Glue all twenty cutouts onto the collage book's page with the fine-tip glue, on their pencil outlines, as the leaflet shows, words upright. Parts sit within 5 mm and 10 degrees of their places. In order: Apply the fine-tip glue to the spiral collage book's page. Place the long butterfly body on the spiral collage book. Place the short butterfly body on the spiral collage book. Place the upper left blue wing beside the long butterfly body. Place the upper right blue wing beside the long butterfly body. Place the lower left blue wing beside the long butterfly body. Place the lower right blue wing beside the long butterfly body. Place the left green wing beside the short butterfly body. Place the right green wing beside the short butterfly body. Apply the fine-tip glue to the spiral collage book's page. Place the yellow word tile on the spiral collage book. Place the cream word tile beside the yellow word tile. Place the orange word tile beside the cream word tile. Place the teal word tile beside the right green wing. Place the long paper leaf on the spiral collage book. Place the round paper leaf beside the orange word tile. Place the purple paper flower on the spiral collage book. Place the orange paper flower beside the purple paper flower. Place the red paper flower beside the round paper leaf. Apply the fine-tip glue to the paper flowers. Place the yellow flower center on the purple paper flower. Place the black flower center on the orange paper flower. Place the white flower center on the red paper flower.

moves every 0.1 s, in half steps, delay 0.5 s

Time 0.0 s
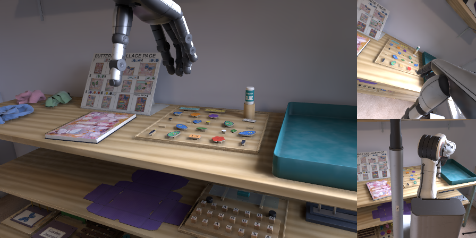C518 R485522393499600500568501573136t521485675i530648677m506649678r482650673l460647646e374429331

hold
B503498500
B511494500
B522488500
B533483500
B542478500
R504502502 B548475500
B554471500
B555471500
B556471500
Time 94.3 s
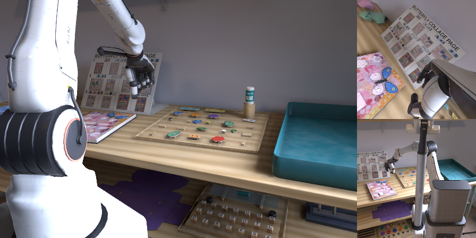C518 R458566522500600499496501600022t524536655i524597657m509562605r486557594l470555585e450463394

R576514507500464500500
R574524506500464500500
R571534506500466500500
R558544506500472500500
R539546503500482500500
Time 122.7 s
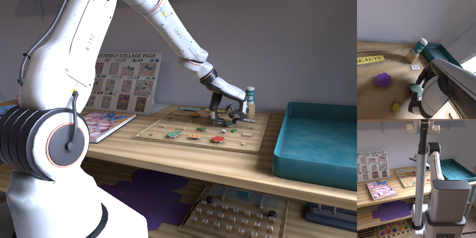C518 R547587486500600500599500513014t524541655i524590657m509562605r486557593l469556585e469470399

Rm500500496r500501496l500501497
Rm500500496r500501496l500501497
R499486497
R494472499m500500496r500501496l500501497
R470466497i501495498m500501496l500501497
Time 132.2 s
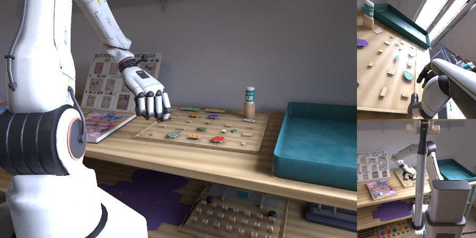C518 R480575467499600500574501432021t524537654i524597657m509562605r486557594l470556584e446463393

hold
hold
hold
hold
hold
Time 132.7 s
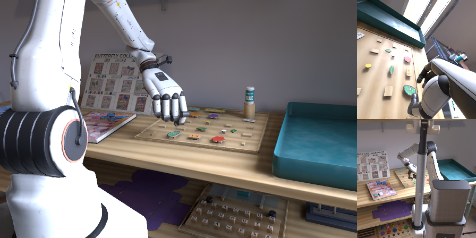C518 R493577464499600500561500421021t524537654i524597657m509562605r486557594l470556584e452465397

hold
R499500497
hold
R499498497
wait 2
R505508498
R509522500
R509534500
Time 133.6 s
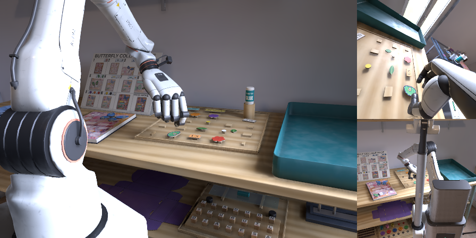C518 R493577464500600500561500421021t524537654i524597657m509562605r486557594l470556584e452465397

R505538498
R502530496500502500500
R499520497
R501508498
hold
hold
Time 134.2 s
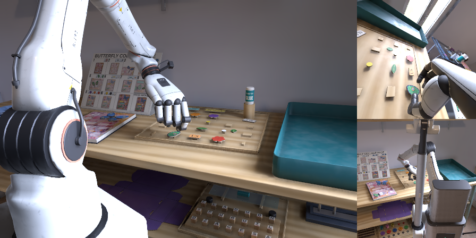C518 R495583464500600500561500421021t524537654i524597657m509562605r486557594l470556584e452466399

Rt501504500i500496500
Rt501505500i500495500
Ri500495500
Ri500495500
Rt500501500i501495500
Rt499497500i500499500
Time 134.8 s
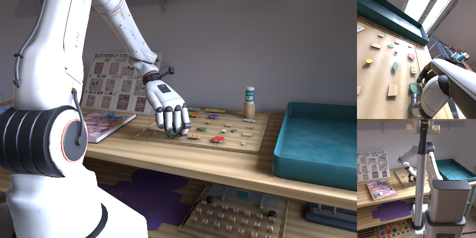C518 R495587464500600500561500421021t524537654i524597657m509562605r486557594l470556584e453468401

Rt499500499i500498498m500500499r500500499
Rt500503499i500497498m500500495r500500496l501500496
Rt501505499i501494498l501501496
Ri501495499m500500495r500500496
Rm500500496r500500496l501501497
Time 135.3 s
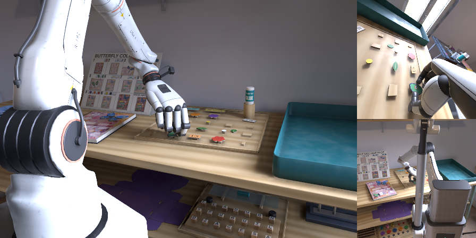C518 R495587464500600500561500421014t525541655i525591657m509562605r486557594l470556584e453468401

Rm500500496r500500496l501501497
Rm500500496r500501496l500501497
R499496497m500500496r499501496l500501497
R499484497m500500496r499501496l500501497
R491470500500498500500m500500496r499501496l500501497
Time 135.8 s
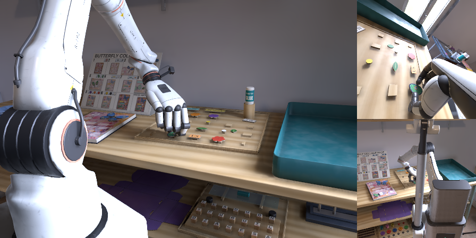C518 R495587464500600500561500421015t524540655i525590657m509562600r486557589l470557580e453468401

R470464505500496500500t500505498m500501496r500501497l500501497
R445468509500494500500
R420474514500492500500m500502498r500502498
R405480517500490500500
R397486520500490500500
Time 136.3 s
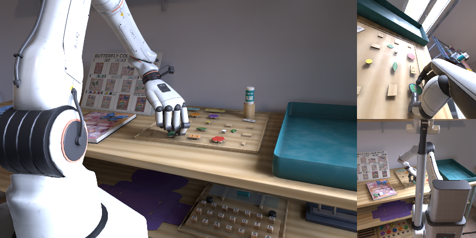C518 R495586464500600500561500421015t524540655i525590657m509562594r486558583l470558575e453468401

R394490520501490503500
R398494521501490503500
R395494519501490503500
R397496520501490503500
R397498520501488503500
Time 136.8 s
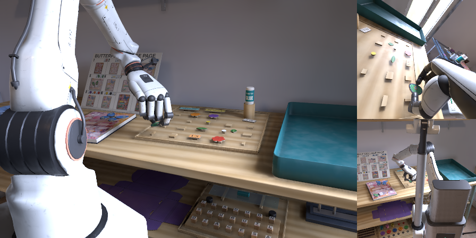C518 R478578468501600500566499425016t524540655i525590657m509564589r486560580l469559573e446465398

R396502521501488503500
R398504521501490503500
R396506521500490504500
R397508520500488504500
R399512519501488503500
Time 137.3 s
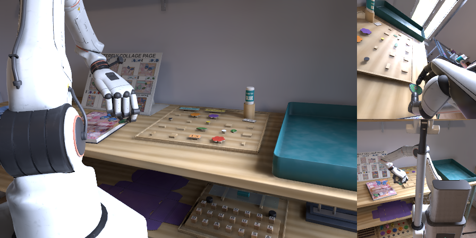C518 R449576474501600500573499431016t524540655i525590657m509564589r486560580l469559572e436467401

R406518520501490503500
R426522515501492503500
R451524510501494503500
R475520505
R494514503
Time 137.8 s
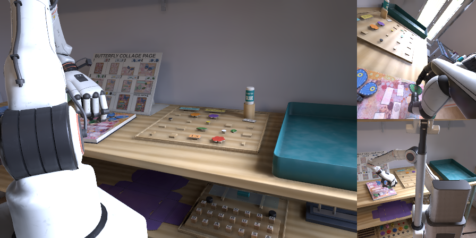C518 R421578480501600500580499439016t524540655i525590657m509564589r486560580l469559572e424473406

R503506499
hold
hold
hold
hold
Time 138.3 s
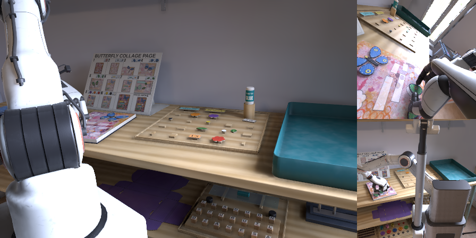C518 R403583483501600499583499445016t524540655i525590657m509564589r486560580l469559572e415481412

hold
hold
R502498501
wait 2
R501500498
R501502498502498501500
R502506496
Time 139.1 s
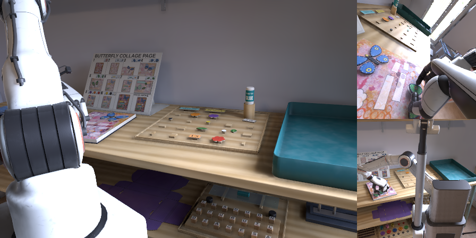C518 R403584483500600500583500445016t524540655i525590657m509564589r486560580l469559572e415481412

R502508496
R501508498
R501506498
R501504498
R501498498
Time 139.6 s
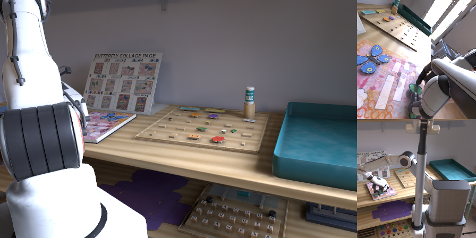C518 R403585484500600500584500445016t524540655i525590657m509564589r486560580l469559572e415481412

hold
hold
hold
hold
hold
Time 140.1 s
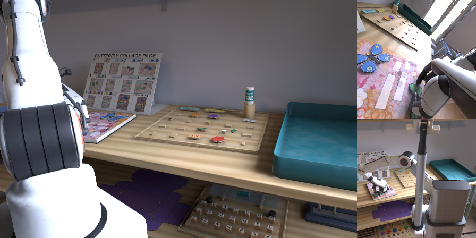C518 R403586484500600500584501445016t524540654i525590657m509564589r486560580l469559572e415481412

Rt500503499i500497498
Rt500501500i500499500
Rt500499500i500501500
Rt500498500i500502500
Rt500497500i500503500
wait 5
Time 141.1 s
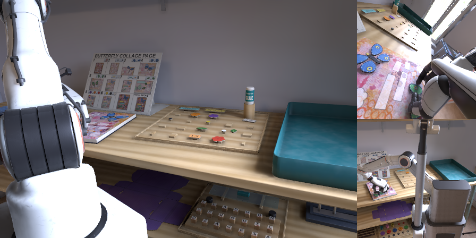C518 R403586484500600500584501445017t524539654i525591657m509564589r486560580l469559572e415481412

R501480498
R507458499500498500500t500497500i500501500
R528438503500492500500t499496500i499506500m500498507r500497504l500500503
R554430506500488500500t500498500m500497510r501497509l499499505
R577434509501484498500i499504499m500497511r501497509l500498505
R589444511499480497500m500500509r500499504l501497508
R598454512499476497500m500501506r499500503l502497505
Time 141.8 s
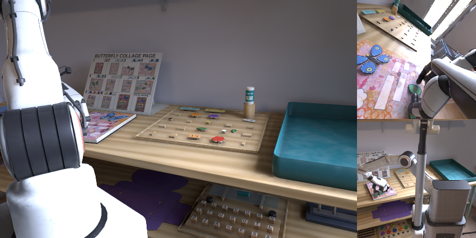C518 R403583484499600500584501446020t524537654i525593657m509564589r486560580l469559572e415481411

R606460514501474498500m500501504r499500503l501498504
R606468514501476498500l501500502
R606472514499476497500r500500503l500500502
R606476514499476497500
R608478515502476496500r500501502
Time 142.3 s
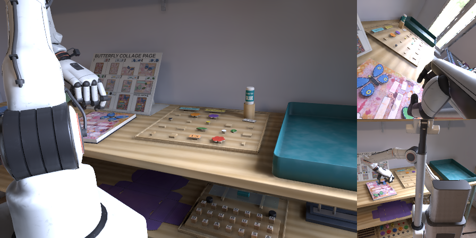C518 R421567486499600500591501459024t524535654i524599656m509561603r487557588l469556581e424472404

R611480514502474496500
R611482514502474496500
R611484514502474496500
R611484514502474496500
R608486515504474497500
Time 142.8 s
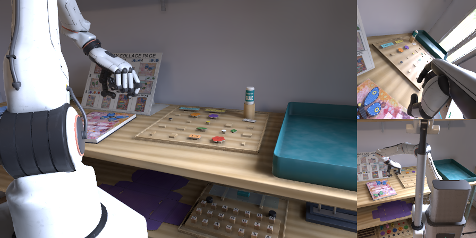C518 R450559491498600499598501482024t524535654i524599656m509562605r486556593l469555584e435464395

R608488515503476499500
R611488514502476496500
R611490514502474496500
R611492514504474497500
R610492515504474497500
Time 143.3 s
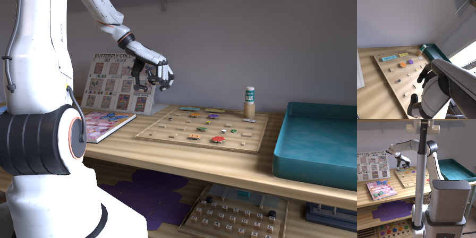C518 R480555495499600499600501507024t524535654i524599656m509562605r486557594l469555584e444461389

R612492515504474497500
R611494514504476497500
R611494514504476497500
R611496514504474497500
R611496514504474497500
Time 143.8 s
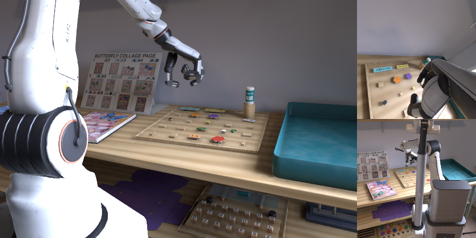C518 R510552499499600499595501531024t524535654i524599656m509562605r486557594l469555584e452461388

R611498514504476497500
R611500514505476498500
R606502514504476500500
R589502511503480499500
R570504510504484497500
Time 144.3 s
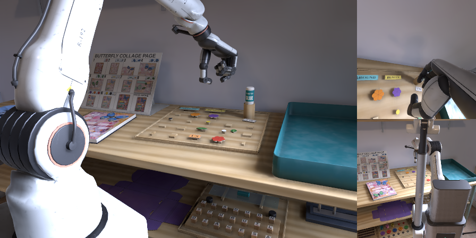C518 R540552504499600498584502554024t524535654i524599656m509562605r486557594l469555584e464465393

R545506506504490497500
R524506502
R509502500503498499500
hold
hold
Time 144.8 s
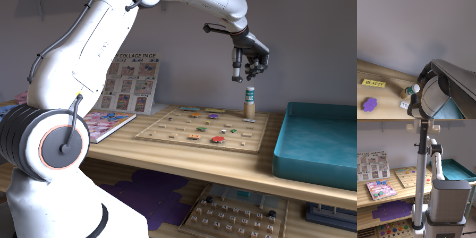C518 R567552508499600498570502571024t524535654i524599656m509562605r486557594l469555584e481477401

hold
hold
hold
R496498498
hold
hold
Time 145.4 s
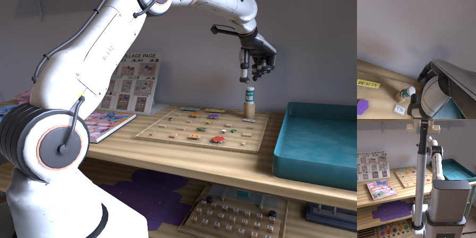C518 R572553508500600500568500574024t524535654i524599656m509562605r486557594l469555584e485481402

hold
R500514500
R500530500501502498500
R499540497
R499536497
R499528497
R499518497
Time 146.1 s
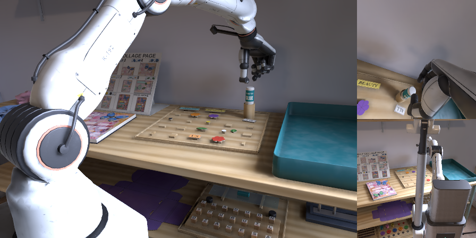C518 R571553508500600500568500574024t524535654i524599656m509562605r486557594l469555584e485480402

hold
hold
hold
Rt500506500i500495500
hold
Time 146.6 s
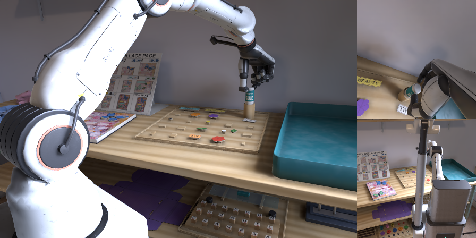C518 R571562509500600500568500573024t524535654i524599656m509562605r486557594l469555584e485481403

hold
Ri500495500
hold
Rt500501500i500495500
Rt500498500i500499500
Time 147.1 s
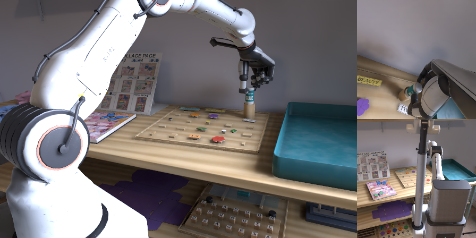C518 R571563508500600500568500573020t524537655i524596656m509562605r486557594l469555584e485481403

Rt500501499i500497499m500500499r500500499l501500499
Rt501505498i501495497m500500496r500500496l501501496
Rt501507497i502492496m500500495
Rm500500495r500500496l501501496
Rt501508498i501492498m500500495r500500496l501501497
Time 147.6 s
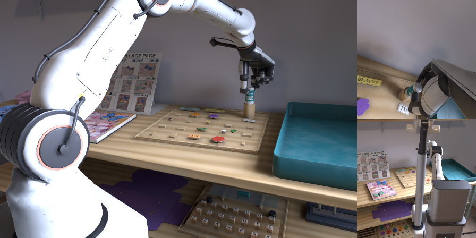C518 R571563508500600500568500573015t524540655i524591657m509561605r486557594l469555584e485481403

Rm500500496r500500496l501501497
Rm500500496r500501496l500501497
Rm500500496r500501496l500501497
hold
R501496498m500500496r499501496l500501497
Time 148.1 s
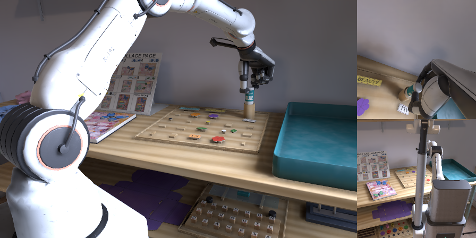C518 R571563508500600500568500573013t524541653i525589655m509562599r486557589l470557580e485481403

R501484498
R499466497m500501497r499501497l500501497
R498440499
R490428497m500502498r500502499
R456438488
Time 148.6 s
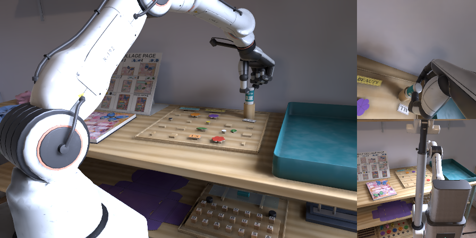C518 R571563508500600500568500573013t524541654i525589656m509562593r486558583l470558575e485481403

R419458477
R397474472
R391486471499500502500
R391494471
R391496471
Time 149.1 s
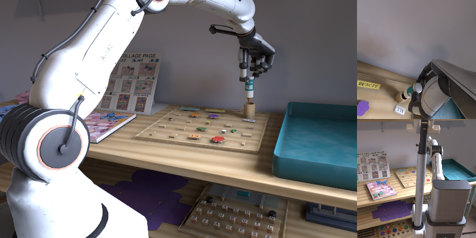C518 R570551508501600501568499573014t524541654i525589656m509563589r486560580l469559572e484479402

R391498471
R392500472
R391502471
R392502472
R392502472
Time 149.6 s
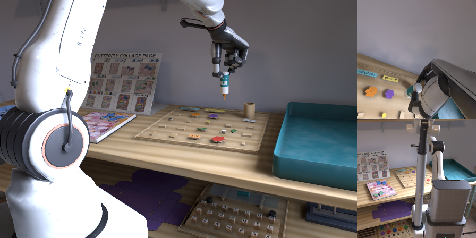C518 R542546501501600501568498573014t524541654i525589656m509564589r486560580l469559572e467465389

R389504470
R391504471
R391506471
R392508472
R392510472
